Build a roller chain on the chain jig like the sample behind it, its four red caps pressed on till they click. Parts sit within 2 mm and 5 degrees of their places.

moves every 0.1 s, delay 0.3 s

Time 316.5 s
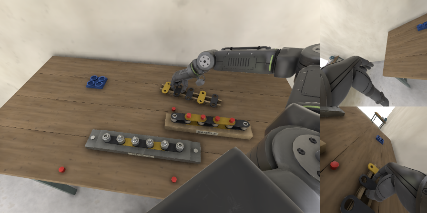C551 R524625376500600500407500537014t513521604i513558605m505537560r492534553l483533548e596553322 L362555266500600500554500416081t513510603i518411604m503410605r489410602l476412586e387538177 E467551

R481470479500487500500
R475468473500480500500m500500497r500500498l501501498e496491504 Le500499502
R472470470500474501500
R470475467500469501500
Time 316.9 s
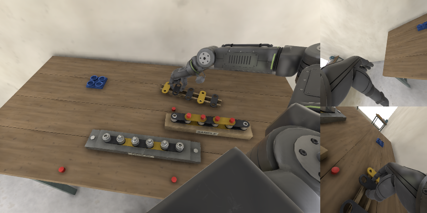C551 R520618372500600500405500530014t513521604i513558605m505537557r492534551l482533546e597552321 L362555266500600500554500416081t513510603i518411604m503410605r489410602l476412586e387538177 E467551

R467481464500466500500m500501498r500501498l500500498
R464486461500464500500
R462491459500463500500e470495521
R461494458499463500500e464493523
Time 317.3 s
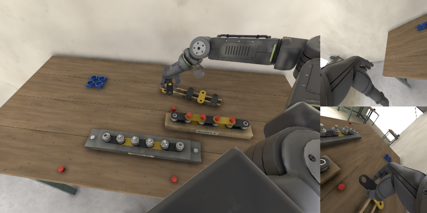C551 R512610363500600501400500502014t513521604i513558605m505537554r492534550l483534545e595550323 L362555266500600500554500416081t513510603i518411604m503410605r489410602l476412586e387538178 E467551

R461496458499463500500r500501499l500501500
R461498458499464500500
R461499458500464500500
R461500458500464500500
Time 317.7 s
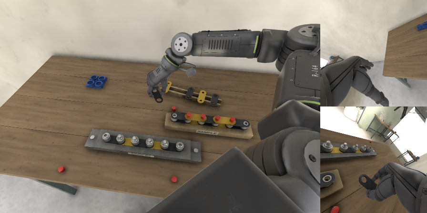C551 R497606348500600501411500455014t513521604i513558605m505538553r492535548l482534543e583547331 L362554266500600500554500416081t513510603i518411604m503410605r489410602l476412586e387537178 E467551

R462500459500464501500e446499517
R462501459499464501500
R462502459499464500500
R461504458500466500500
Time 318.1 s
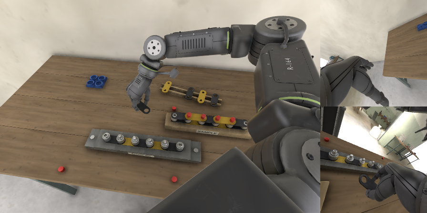C551 R483606334500600501438501421014t513521604i513558605m505538553r492536547l482535543e566547338 L362554266500600500554500416081t513510603i518411604m503410605r489410602l476412586e387537177 E467551

R462505459500469500500e438506503
R469507465500478501500e448504499 Le499499501
R476507473500487501500
R487508483
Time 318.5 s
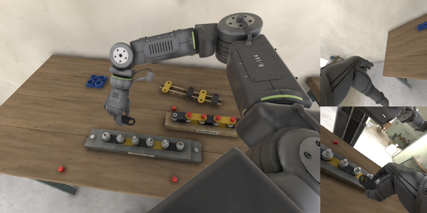C551 R470607320500600500475501403014t513521604i513558605m505538553r492536547l482535543e545548341 L362554266500600500554500416081t513510603i518411604m503410605r489410602l476412586e387537177 E467551

R494506492
hold
R501502499
hold
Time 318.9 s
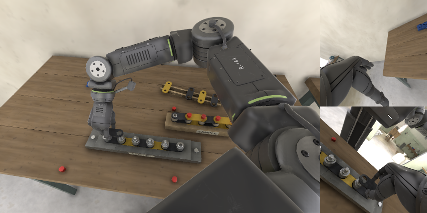C551 R463611313500600501487501401014t513521604i513558605m505538553r492536547l482535543e535549341 L362555266500600500554500416081t513510603i518411604m503410605r489410602l476412586e387538178 E467551

hold
hold
hold
hold
hold
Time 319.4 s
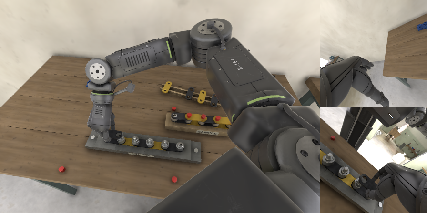C551 R463611312500600500486500401014t513521604i513558605m505538553r492536547l482535543e535550341 L362555266500600500554500416081t513510603i518411604m503410605r489410602l476412586e387538178 E467551

R502500500
hold
hold
R502499500
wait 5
R501500500
R501502500499499500500
R502505500
R502508500
R501509500
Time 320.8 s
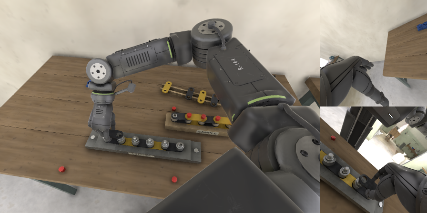C551 R463612313500600500487500401014t513521604i513558605m505538553r492536547l482535543e535550341 L362555266500600500554500416081t513510603i518411604m503410605r489410602l476412586e387538178 E467551

R501510500
R501510500
R502509500
hold
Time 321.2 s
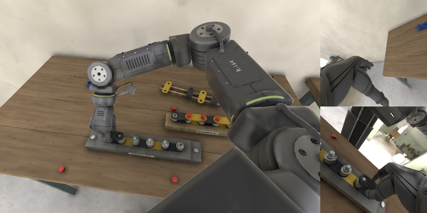C551 R463615313500600499487499401014t513521604i513558605m505538553r492536547l482535543e535552341 L362555266500600500554500416081t513510603i518411604m503410605r489410602l476412586e387538178 E467551

R501502499
R501500499
hold
hold
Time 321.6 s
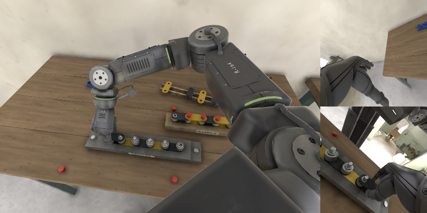C551 R463617313500600500487499401014t513521604i513558605m505538553r492536547l482535543e535554340 L362555266500600500554500416081t513510603i518411604m503410605r489410602l476412586e387538178 E467551

R502501500t500504499i500496499
Rt500499500i500499500
Ri500501500
R501499500t500499500i500502500
Rt500498500i500503500
R501496499t500497500i500503500
R501490499t500496500i500503500m500500501r500499501l500500501
R503483501t500496500i500503500m500499505r500499504l500499503e503489501
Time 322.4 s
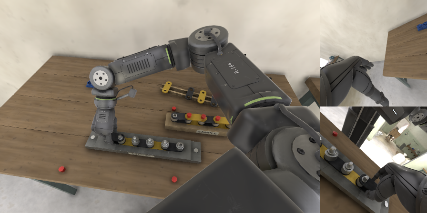C551 R463617313500600499487499401017t512519604i513560605m505538553r492536547l482535543e535554341 L362555266500600500554500416081t513510603i518411604m503410605r489410602l476412586e387538178 E467551

R509478506500502501500m500500505r500499503
R517476513500505501500m500500505l501498503
R529480522500513500500m500500505r500498503l500499503
R538486529500521500500l500499502e552492500
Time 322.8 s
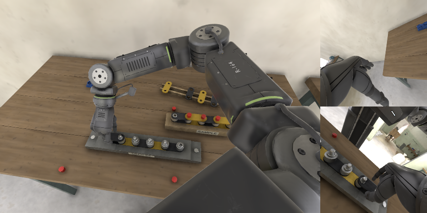C551 R464613313500600500487500401022t512515604i513563605m505537556r492535550l482534545e536551341 L362555266500600500554500416081t513510603i518411604m503410605r489410602l476412586e387538178 E467551

R544492533500529500500e562492496
R547496535500533500500r500500502l500500501
R548498536500535500500l500500501
R548499536500536499500l500500501
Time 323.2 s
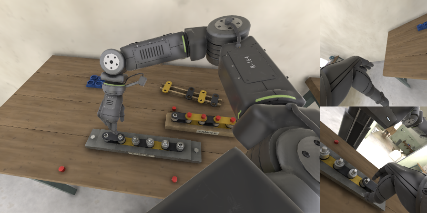C551 R473607321499600500470500404024t512514604i513564605m505537562r492533553l482533548e553547341 L362554266500600500554500416081t513510603i518411604m503410605r489410602l476412586e387538178 E467551

R547500536500536499500r500501501l500500501
R547500536500536499500
R547499537500536500500e550501472
R548499537500535500500
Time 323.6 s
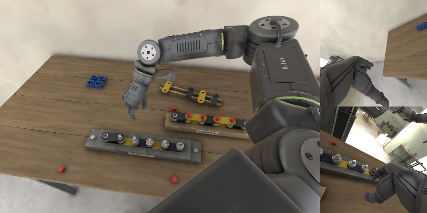C551 R489607333499600500434500425024t512514604i513564605m505537562r492533555l482533549e576547335 L362554266500600500554500416081t513510603i518411604m503410605r489410602l476412586e387538178 E467551

R548500536500535500500
R547500536500536500500
R547501536500536499500
R547501536500536499500
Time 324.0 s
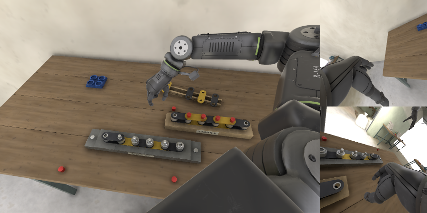C551 R505606346499600500409499459024t512514604i513564605m505537562r492534555l482533550e592548325 L362554266500600500554500416081t513510603i518411604m503410605r489410602l476412586e387538178 E467551

R546504536500535499500
R544508534500533500500
R537513529501528500500
R530518523501521500500
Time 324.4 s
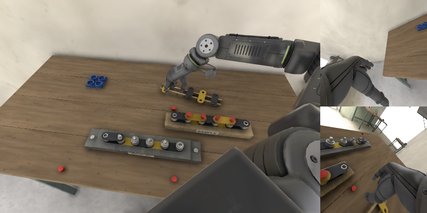C551 R521607359500600499400500501024t512514604i513564605m505537562r492534555l482533550e603551315 L362554266500600500554500416081t513510603i518411604m503410605r489410602l476412586e386538178 E467551

R521521516501513499500
R515522511500507499500
R509518506
R505512502
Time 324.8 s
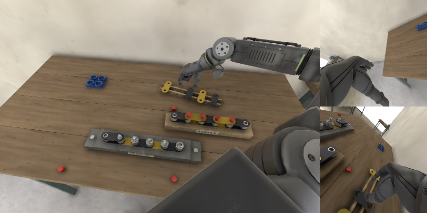C551 R533612369499600500406499533024t512514604i513564605m505537562r492534555l482533550e606552311 L362554266500600500554500416081t513510603i518411604m503410605r489410602l476412586e386538178 E467551

R502506500
R501503499501500500500
hold
hold
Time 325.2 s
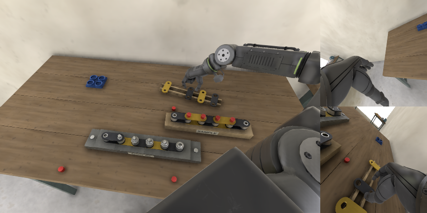C551 R537618371500600499407500537024t512514604i513564605m505537562r492534555l482533550e606553311 L362554266500600500554500416081t513510603i518411604m503410605r489410602l476412586e386538178 E467551

R500499499
hold
hold
R499499499
hold
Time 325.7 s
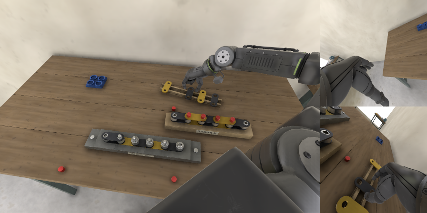C551 R537618371500600500407500537024t512514604i513564605m505537562r492534555l482533550e606553311 L362554266500600500554500416081t513510603i518411604m503410605r489410602l476412586e386538178 E467551

R499499499
hold
hold
R500499499
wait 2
R500506498
